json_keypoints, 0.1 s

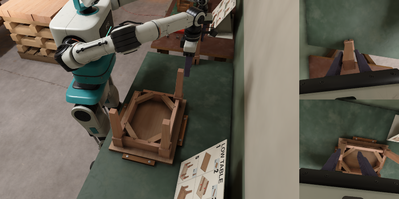R 541 -107 1092, 0 0 -100, -12 -99 1, 59. L 605 358 965, 0 0 -100, -98 -18 0, 42. Base. Camera 495 -935 1765, -11 67 -73, 99 14 -3
{"right": {"points": [541.1, -106.1, 1211.7, 545.4, -67.4, 1091.5, 535.9, -145.9, 1091.9]}, "left": {"points": [604.5, 358.0, 1085.3, 574.5, 352.5, 965.2, 635.6, 363.4, 965.4]}, "base": [0.0, 0.0, 0.000]}

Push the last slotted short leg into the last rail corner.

{"right": {"points": [541.3, -106.2, 1211.7, 545.6, -67.5, 1091.6, 536.0, -146.0, 1091.9]}, "left": {"points": [604.8, 356.5, 1079.2, 577.1, 351.7, 959.1, 633.4, 361.7, 959.3]}}
